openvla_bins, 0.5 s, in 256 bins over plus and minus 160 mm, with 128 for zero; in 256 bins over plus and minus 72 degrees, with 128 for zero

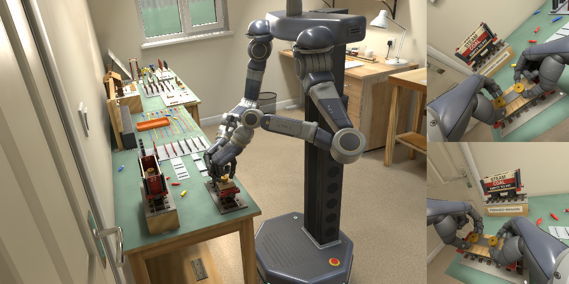R 22 113 1237, 28 87 -41, -95 20 -22, 9, tips 19 30 123, 17 63 123, 7 43 72, -10 40 64, -21 39 58. L 40 124 1171, 11 89 43, 97 -19 15, 29, tips 15 -25 124, 24 -69 125, 6 -68 125, -10 -40 66, -21 -39 59. Base. Camera 719, -11 -89 -43

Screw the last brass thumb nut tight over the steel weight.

128 128 128 128 128 128 38 128 128 128 128 128 128 128 128 128 128 128 128 128 128 128 128 128 128 128 128 128 10 129 124 127 128 132 128 129 130 128 128 128 127 128 128 128 128 128 128
